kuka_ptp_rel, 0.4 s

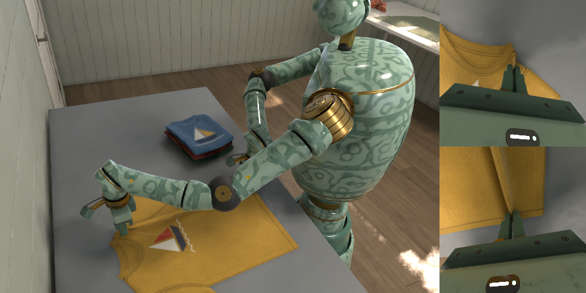R joints 79 -24 -106 84 102 -96 93, 251 183 823, 0 0 -100, 75 -66 0, 5. L joints 53 41 -21 54 83 -117 -102, 543 505 823, -1 0 -100, 75 -66 -1, 3. Torso joints 307. Base. Camera 73 1025 1641, 27 -75 -60, -93 -37 5

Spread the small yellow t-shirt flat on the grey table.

R: PTP_REL {A1 0.72, A2 -0.05, A3 -0.39, A4 -1.36, A5 1.84, A6 2.15, A7 -2.54}
R: GRIP(6.5)
L: PTP_REL {A1 1.35, A2 -1.57, A3 -0.51, A4 -4.26, A5 -2.16, A6 1.17, A7 -2.18}
L: GRIP(0.0)
SET_torso({t1 37.8})
